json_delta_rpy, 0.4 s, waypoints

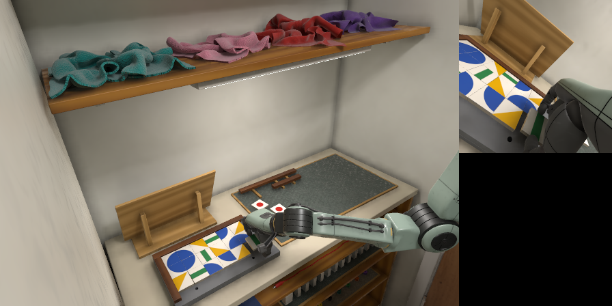R 454 424 47, 20 1 -98, 98 6 20, 27, tips 22 24 129, 22 88 130, 8 54 76, -14 51 68. Camera -152 783 769, 79 -38 -48, -46 -89 -6

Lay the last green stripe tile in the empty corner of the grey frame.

{"arm": {"position": {"x": 0.6, "y": 0.6, "z": -3.6}, "rotation": {"roll": 0.5, "pitch": -0.1, "yaw": 0.3}, "grip": 0.10, "thumb": {"thumb_x": 0.2, "thumb_y": 6.3, "thumb_z": -2.4}, "index": {"index_x": 0.8, "index_y": -6.5, "index_z": -1.8}, "middle": {"middle_x": 0.0, "middle_y": 0.0, "middle_z": -0.1}, "ring": {"ring_x": 0.0, "ring_y": -0.4, "ring_z": 0.7}}}
